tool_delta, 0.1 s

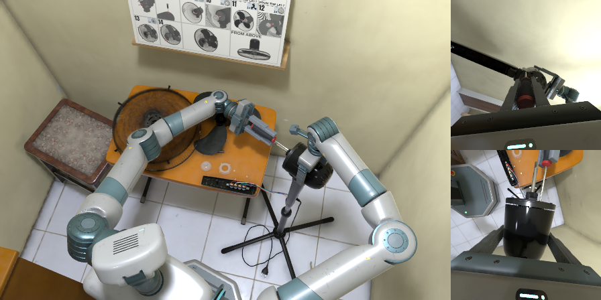R 250 1276 542, 3 100 -1, 68 -1 74, 108. L 128 1333 693, 74 -6 -66, 32 -84 44, 30. Base. Camera 2259, -3 90 44, 100 3 0

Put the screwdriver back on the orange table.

R500501500500500500490 L500500496500500501471 B500500500
